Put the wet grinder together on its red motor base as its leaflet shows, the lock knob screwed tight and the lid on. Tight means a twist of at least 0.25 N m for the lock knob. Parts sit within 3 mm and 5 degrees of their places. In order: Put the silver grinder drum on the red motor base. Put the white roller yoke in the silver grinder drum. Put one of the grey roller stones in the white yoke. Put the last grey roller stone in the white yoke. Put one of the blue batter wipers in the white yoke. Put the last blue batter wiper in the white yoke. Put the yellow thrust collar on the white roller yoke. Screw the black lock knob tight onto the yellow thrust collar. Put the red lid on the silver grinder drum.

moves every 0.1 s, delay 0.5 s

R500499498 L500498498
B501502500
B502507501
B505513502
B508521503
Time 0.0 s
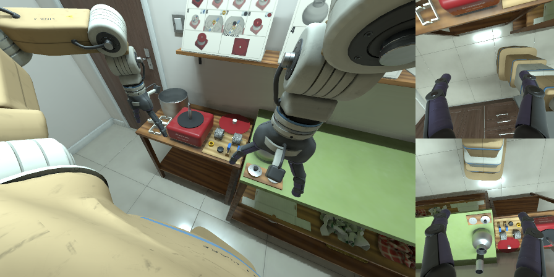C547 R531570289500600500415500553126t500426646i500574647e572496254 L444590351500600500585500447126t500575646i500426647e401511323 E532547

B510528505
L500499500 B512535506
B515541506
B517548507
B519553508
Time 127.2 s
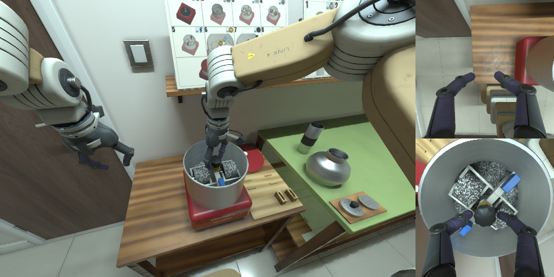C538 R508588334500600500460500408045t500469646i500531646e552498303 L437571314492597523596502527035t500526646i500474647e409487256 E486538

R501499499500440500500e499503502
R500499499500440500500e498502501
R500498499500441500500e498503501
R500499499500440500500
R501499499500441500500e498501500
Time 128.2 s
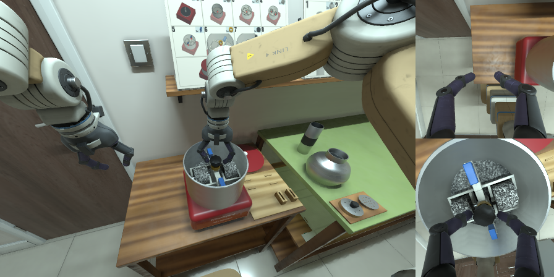C538 R507588334501600500599499511045t500469646i500531646e552498303 L437570314492597523596502527035t500526646i500474647e409487256 E486538

hold
R501499499500498500500
hold
Rt500504501i500496501
hold
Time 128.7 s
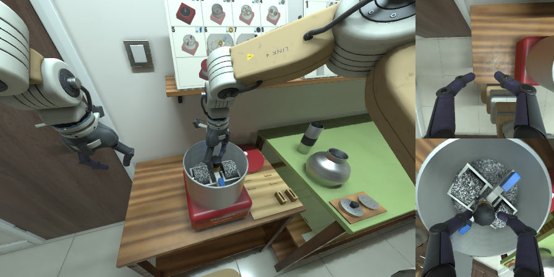C538 R508588334501600500545500590045t500469646i500531646e552496302 L437571314492597523596502527035t500526646i500474647e409487256 E486538

Rt500504500i500496500
Rt500504500i500495500
Rt500505499i500493499
Rt500515495i500479493
R500499499500504500500t500519493i500474490
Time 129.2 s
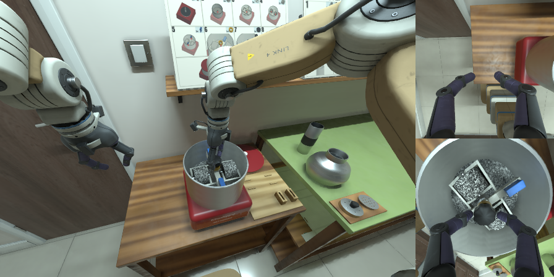C538 R508588334500600500540500592040t500472646i500529647e552497302 L437570314492597523596502527035t500526646i500474647e409487256 E486538

R500499499500523500500t500517494i500477491
R500498499500545501500
R501498499500558501500t500516495i500478492
R501498500501560500500i500479493
R501499500500559499500t500515495
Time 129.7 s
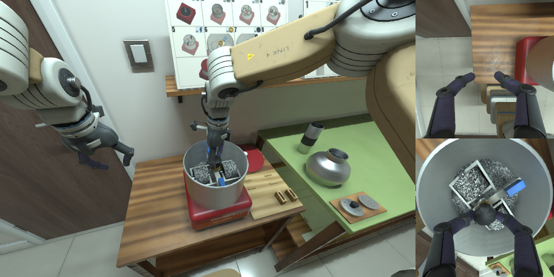C538 R508588334501600500542500591031t500476645i500524646e552497302 L437570314492597523596502527035t500526646i500474647e409487256 E486538

R501499500500561500500t500515495i500481493
R501499500500560500500t500514496i500482494
R501499500501560500500t500513496i500483495e499506503
R501499500500561499500i500484495
R502498500500561499500e497501500
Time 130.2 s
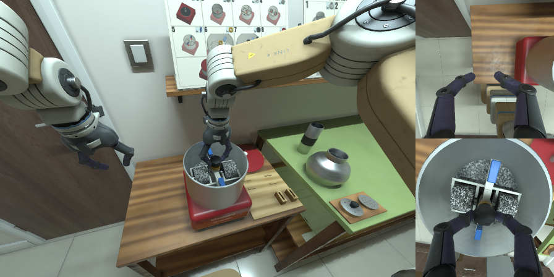C538 R507588334500600500598500522031t500476646i500523646e554502306 L437570314492597523596502527035t500526646i500474647e409487256 E486538

R502499500500560500500t500512496i500485495e498499499
R502499499501560500500t500511497e499498499
R503499499500561500500e499500500
R503499499500560500500i500485496e498501501
R503499499500561500500i500486496e498502501
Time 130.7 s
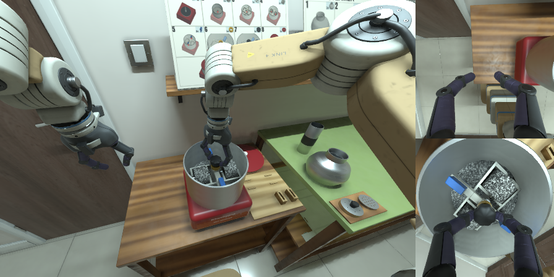C538 R507588334500600499567500426031t500476646i500524646e554505308 L437570314492597523596502527035t500526646i500474647e409487256 E486538

R502499499500560500500e498501500
R502499498500560500500
R502499498500560500500t500509497i500487496e498501500
R502499498500560500500t500509498i500488497e497500499
R502499498500561500500t500508498e497500499
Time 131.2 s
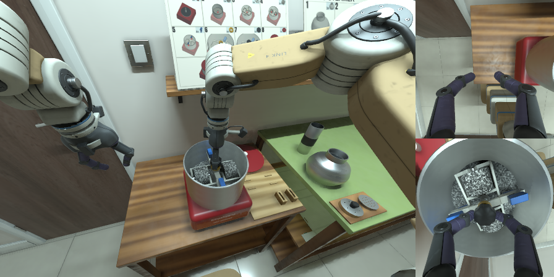C538 R507588334500600500468500405031t500476646i500524646e555504308 L437571314492597523596502527035t500526646i500474647e409487256 E486538

R502499498499559500500e498501500
R501499498499559500500i500488497e498501500
R501499498500561500500t500507498i500489497e497502501
R501499498500559500500t500506498i500490497e498502501
R501499498500559500500i500491497e498502501
